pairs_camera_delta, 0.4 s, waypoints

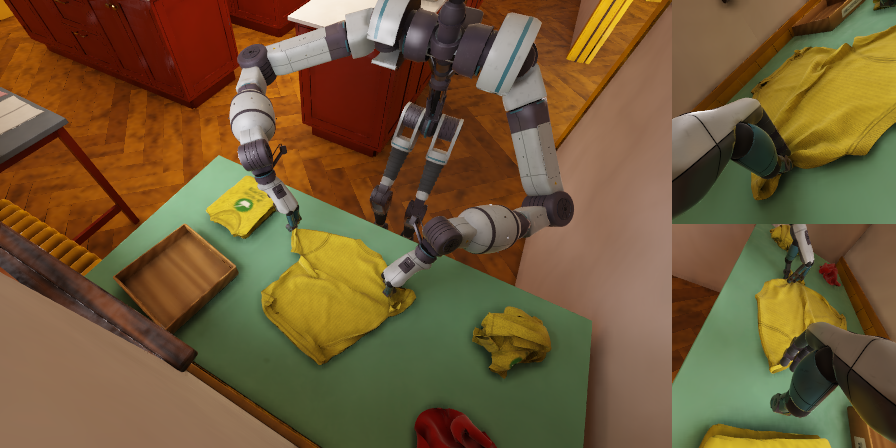R -177 -30 1117, -13 47 87, 64 71 -28, 54, tips 21 21 153, 30 95 154, 6 96 155. L 180 200 1029, -3 58 81, 81 -47 36, 0, tips 19 -44 154, 26 -63 155, 6 -63 154. Base. Camera 974, 2 -58 -82

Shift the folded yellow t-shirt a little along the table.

R: position x=+37 y=+11 z=-7 rotation rx=-3.2 ry=+7.1 rz=+8.1 grip=-13 thumb thumb_x=+0 thumb_y=+6 thumb_z=+0 index index_x=+0 index_y=-4 index_z=+0 middle middle_x=+0 middle_y=-6 middle_z=+0 | L: position x=+0 y=+2 z=+3 rotation rx=+0.3 ry=+0.1 rz=+0.1 thumb thumb_x=+5 thumb_y=-26 thumb_z=-9 index index_x=+3 index_y=+16 index_z=-6 middle middle_x=+0 middle_y=+7 middle_z=-4 | base forward=+0 left=+0 turn_left=+0.0
